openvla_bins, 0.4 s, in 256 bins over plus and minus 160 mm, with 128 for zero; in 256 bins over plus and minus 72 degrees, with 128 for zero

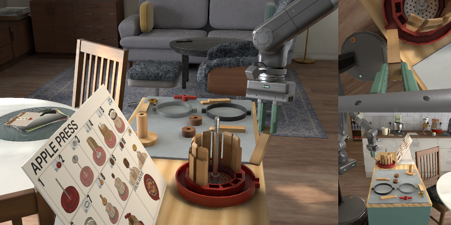R 250 38 1070, -4 98 17, -77 -14 62, 23. Base. Camera 561, -1 -93 -36

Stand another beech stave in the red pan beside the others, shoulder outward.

84 135 64 159 109 104 0 128 128 128
